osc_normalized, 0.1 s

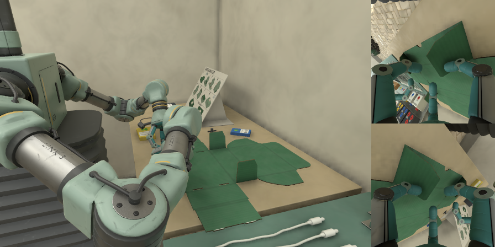R 424 -97 62, 1 57 -82, 2 82 57, 48, tips 0 -33 134, 27 16 133, -27 16 133. L 427 28 62, -1 -57 -82, 2 82 -57, 48, tips 0 33 134, 27 -16 132, -27 -16 132. Base. Camera 287 -734 441, 26 90 -34, 96 -28 -3

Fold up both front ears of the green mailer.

[-0.001, 0.006, -0.040, 0.000, 0.000, 0.000, 0.33, 0.000, 0.000, 0.000, 0.000, 0.000, 0.000, 0.000, 0.000, 0.000, -0.002, -0.009, -0.041, 0.000, 0.000, 0.000, 0.33, 0.000, 0.000, 0.000, 0.000, 0.000, 0.000, 0.000, 0.000, 0.000, 0.000, 0.000, 0.000]
